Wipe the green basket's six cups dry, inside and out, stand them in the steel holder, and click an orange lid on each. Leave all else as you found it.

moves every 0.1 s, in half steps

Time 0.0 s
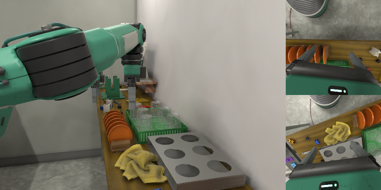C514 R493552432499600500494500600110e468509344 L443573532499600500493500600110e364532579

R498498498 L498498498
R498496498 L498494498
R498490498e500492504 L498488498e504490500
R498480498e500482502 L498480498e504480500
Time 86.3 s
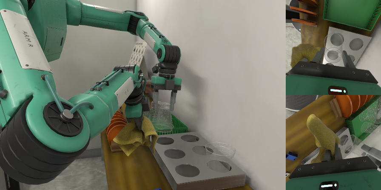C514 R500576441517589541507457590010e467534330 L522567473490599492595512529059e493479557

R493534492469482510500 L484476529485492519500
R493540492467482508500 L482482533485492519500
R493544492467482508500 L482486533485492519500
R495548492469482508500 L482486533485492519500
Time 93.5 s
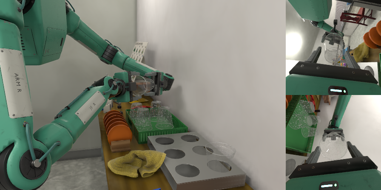C514 R497547487551512585493402518086e439561356 L506548502452489413494599491078e453519583

hold
L500498500e498508496
L505500512502498498500e496512494
R498498494 L510504523506498498500e494510496
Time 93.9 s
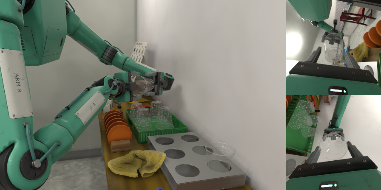C514 R497547487551512585493402518087e439561356 L507548503452490413495599491078e452521583

R489496481 L508508524518494497500e491494511
R486494467498500500500 L501510516530492496500
R505496460486502505500 L495508510534490494500
R531500458475504510500 L492510507534490494500
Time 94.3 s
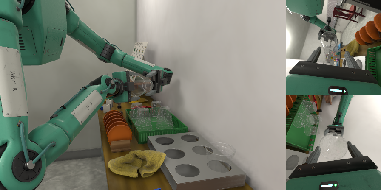C514 R496546483551514585494402520087e440559350 L508550507456505410497600507078e448517588

R550502464469504514500 L495512508536490493500
R558504470465502515500e611448484 L497512510536488493500
R558504472465502515500e610444492 L495510510534488494500
R556504474465504515500e596446503 L493510511534490494500
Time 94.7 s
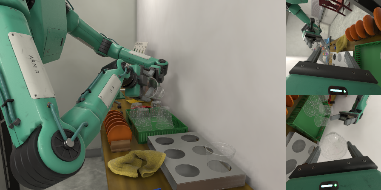C514 R509548475550543575506412546087e462548346 L507553510465534413500593536078e444509595

R556504472465504517500 L493508513536490493500
R556504472467502516500 L493510513536490493500
R556504472467500516500 L495512512534490494500
R556504472467500516500 L495514514534490494500
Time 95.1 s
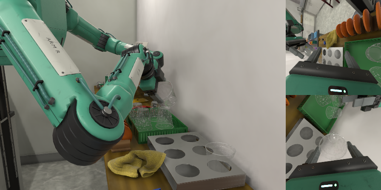C514 R520549469545564562516426565087e480537348 L506556513473555421501582557078e441502599

R556504470467500518500 L495518516536490493500
R554506470467498518500 L495520516536490493500
R554506470467498520500 L495520518536490493500
R554506470467498520500e552448530 L495522520534490494500e504478506
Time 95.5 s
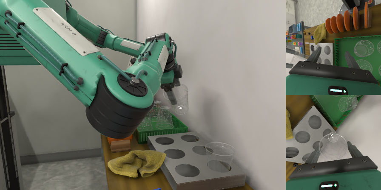C514 R535551462533585541525450583087e492527354 L505561517483578440499561579078e439497601

R554504470469496520500 L495524520534490494500
R554504468470494522500 L496528522536490493500
R552506468470494522500 L496530524536490493500
R552506470472494522500 L496530524534490494500
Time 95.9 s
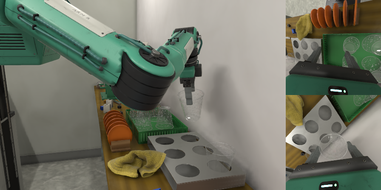C514 R547552456516597520528476593087e502516361 L504567523491592461495538592078e440494602

R552518470472494522500 L496530524534490494500
R548534470471496520500 L496528524536490493500
R532564478481498511500 L496528524536490493500
R515586487490498505500 L496526522532490494500
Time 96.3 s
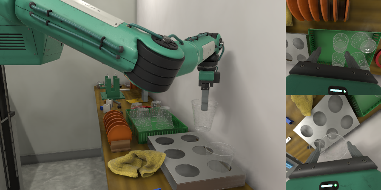C514 R558561450501600502526498596087e507512372 L504575529498599486488513598078e443495600

R501576492 L495518516524492496500
R498550496 L495510508518494497500
R498522500 L496504504
hold
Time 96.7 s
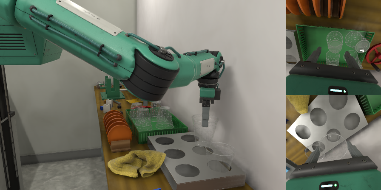C514 R558573449500600500526500597087e505516374 L503578532500600500484500599078e445496599

hold
hold
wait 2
L498498496
hold
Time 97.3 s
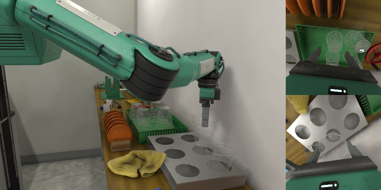C514 R558573450500600500526500597087e505516374 L503578532500600500484500599078e445496599

hold
hold
R498512496e502498504 L494516500
R498528496 L492534503500500500497
R498546496 L494548502
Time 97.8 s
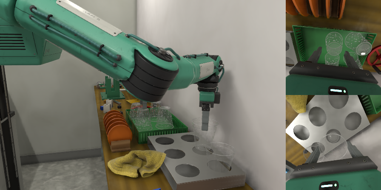C514 R558578449500600500526500597087e504517374 L502583532500600500484500599075e444498599

R496556498 L496552502502500500497e509520489
R498554498 L496542500e511512491
R498544498 L498524500500500500497
R498526498 L498508498
